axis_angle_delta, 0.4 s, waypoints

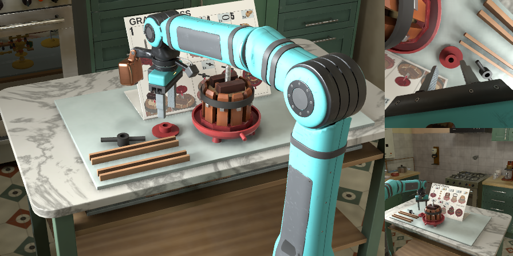R 586 -14 81, -1 0 -100, -52 85 0, 53. Camera -651 797 914, 69 -50 -52, -58 -81 1

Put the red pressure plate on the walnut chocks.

position: -0.2 0.6 -4.9; rotation: 0.32 -0.64 0.70 0.9
